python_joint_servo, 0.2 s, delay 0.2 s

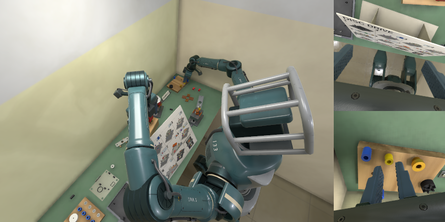R joints 93 59 -114 53 -67 59 -31, 561 -530 59, 26 9 -96, -32 95 0, 21. L joints 152 27 -121 88 -38 97 -131, 393 138 432, 0 0 -100, 0 -100 0, 110. Torso joints 364. Base. Camera 127 376 958, 34 -50 -80, -84 -55 -1
right.servo_j([1.616, 1.037, -1.990, 0.932, -1.175, 1.036, -0.535])
right.gripper.move(0.021)
left.servo_j([2.659, 0.470, -2.110, 1.543, -0.655, 1.698, -2.280])
left.gripper.move(0.110)
torso.move(0.364)
base.move(0.000, 0.000, 0.000)

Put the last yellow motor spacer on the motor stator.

right.servo_j([1.561, 1.022, -1.981, 0.909, -1.158, 0.997, -0.552])
